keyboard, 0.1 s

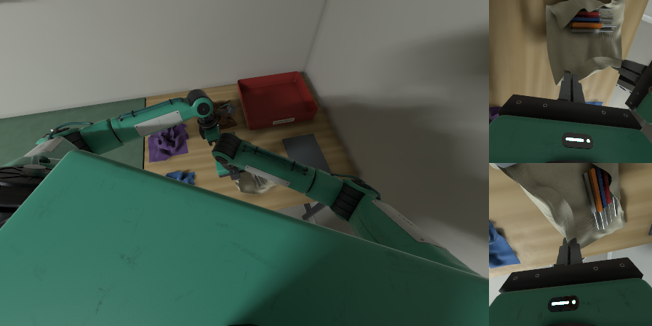R -28 679 298, 10 99 1, 97 -11 20, 2. L -93 650 411, 24 95 -19, 20 -24 -95, 2. Base. Head 18 62. Camera 779, 0 88 47, 100 0 0

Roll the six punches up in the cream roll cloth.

R> a4 f3 s1 l1 x2 L> a4 f3 l1
